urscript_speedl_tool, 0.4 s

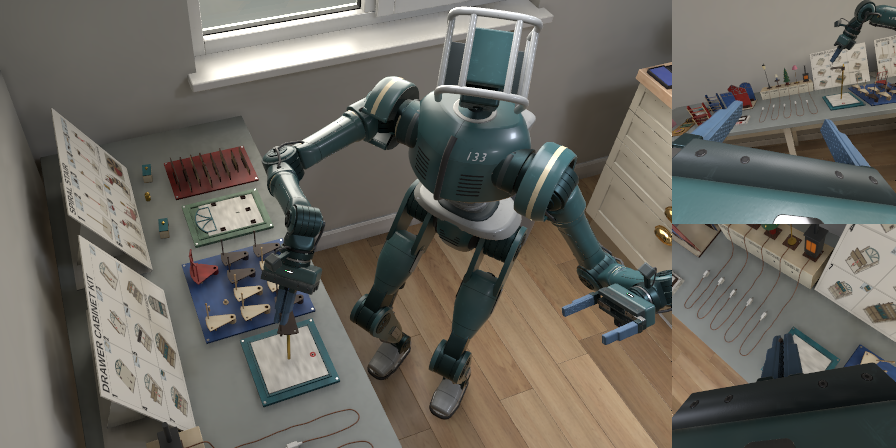R -70 1162 833, -20 81 -55, -94 0 35, 3. L 546 1124 807, -91 7 -40, -34 41 84, 110. Base. Camera 1411, 3 73 69, 100 -4 0

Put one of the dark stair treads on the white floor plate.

speedl(in_tool([-0.038, -0.065, 0.005, 0.00, 0.00, 0.00]), a=5) # right
rq_move(244) # right
speedl(in_tool([0.000, 0.000, 0.000, 0.00, 0.00, 0.00]), a=5) # left
rq_move(0) # left
set_base([0.000, 0.000, 0.000])
